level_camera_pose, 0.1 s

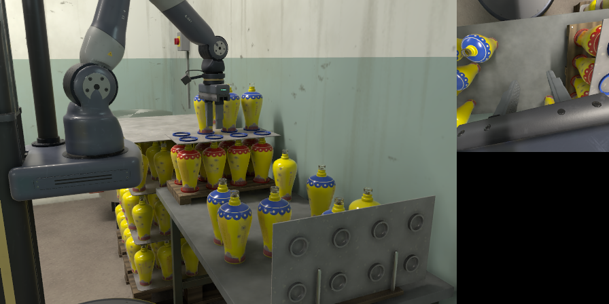R -45 197 1196, 0 100 0, -54 0 84, 47. Base. Camera 504, 0 23 97, 100 1 0
R489549549500600500446500584047 B500500500

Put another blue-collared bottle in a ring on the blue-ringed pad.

R491556537500600500458500591047
